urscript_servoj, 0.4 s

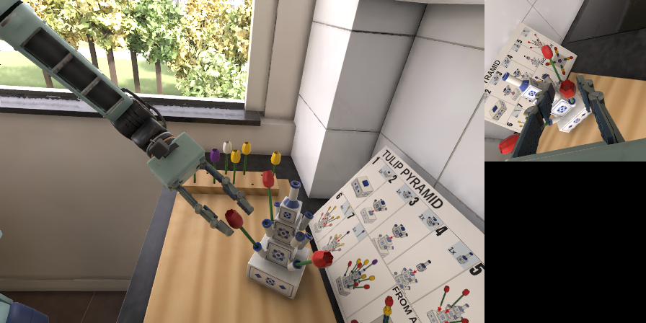R joints -24 21 -12 119 -89 50 -17, 589 -101 1118, 57 -69 -45, -81 -39 -44, 44. Torso joints 389. Base. Camera 447 -464 1468, 33 80 -51, 94 -34 8
servoj([-0.4112, 0.3671, -0.2099, 2.0797, -1.5493, 0.8667, -0.2981])
rq_move(173)
set_torso([0.389])
set_base([0.000, 0.000, 0.0000])

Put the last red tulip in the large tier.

servoj([-0.5007, 0.2788, -0.1633, 2.1951, -1.6103, 0.9379, -0.2759])
